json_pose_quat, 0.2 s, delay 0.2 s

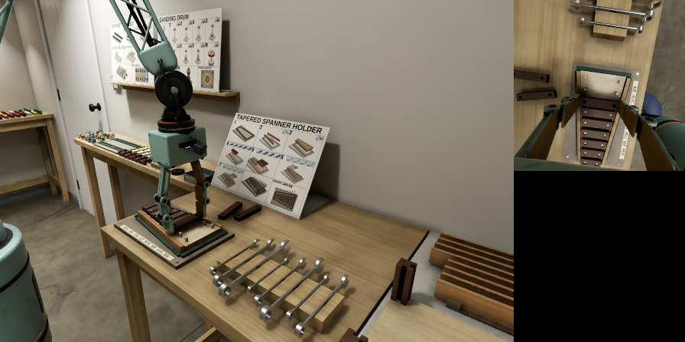R 462 -269 69, 0 0 -100, -100 0 0, 96. Base. Camera 12 -930 481, 70 62 -34, 66 -75 -1
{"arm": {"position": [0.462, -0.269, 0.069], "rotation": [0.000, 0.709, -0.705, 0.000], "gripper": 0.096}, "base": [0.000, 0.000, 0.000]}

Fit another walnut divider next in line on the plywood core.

{"arm": {"position": [0.462, -0.269, 0.060], "rotation": [0.000, 0.709, -0.705, 0.001], "gripper": 0.087}}
